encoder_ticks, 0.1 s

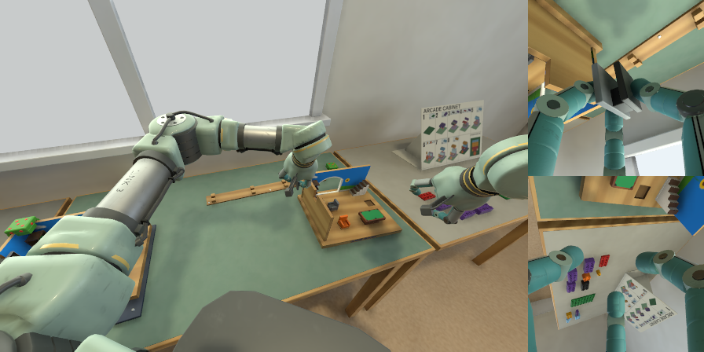R joints 105 54 -99 115 91 -88 76, 581 -281 229, 59 -4 -81, 78 28 56, 49, tips 0 -41 146, 25 15 147, -24 14 147. L joints 95 20 -93 97 -150 107 156, 606 73 182, 49 11 -86, -36 93 -8, 23, tips 0 23 148, 15 -9 150, -14 -11 149. Torso joints 300. Base. Camera 108 25 587, 74 24 -63, 31 -95 0
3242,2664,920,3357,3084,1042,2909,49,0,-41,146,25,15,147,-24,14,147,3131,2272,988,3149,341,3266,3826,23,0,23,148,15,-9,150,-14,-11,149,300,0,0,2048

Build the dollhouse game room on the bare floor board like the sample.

3242,2664,920,3357,3084,1042,2909,49,0,-41,146,24,14,147,-25,14,146,3145,2148,987,3052,329,3329,3893,9,0,12,144,12,-3,148,-14,-6,148,300,0,0,2048
